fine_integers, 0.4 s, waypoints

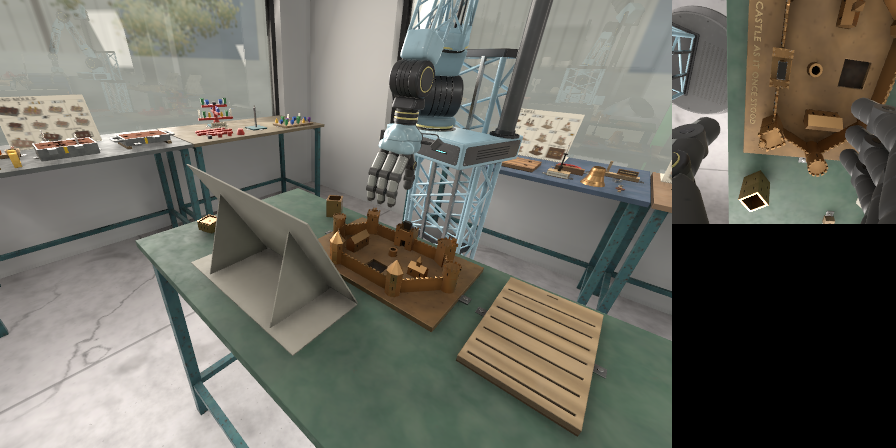R 392 203 181, 4 1 -100, 93 36 4, 131, tips 0 -78 176, 30 75 178, 0 76 178, -30 75 179. Base. Camera 948 794 483, -46 -75 -47, -86 51 3
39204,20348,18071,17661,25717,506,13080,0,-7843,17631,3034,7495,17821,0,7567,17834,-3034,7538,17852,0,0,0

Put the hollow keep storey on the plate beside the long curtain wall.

42857,11779,16105,15368,27318,205,10536,0,-6794,17637,3034,5635,17814,0,5799,17825,-3034,5771,17843,12,2,4
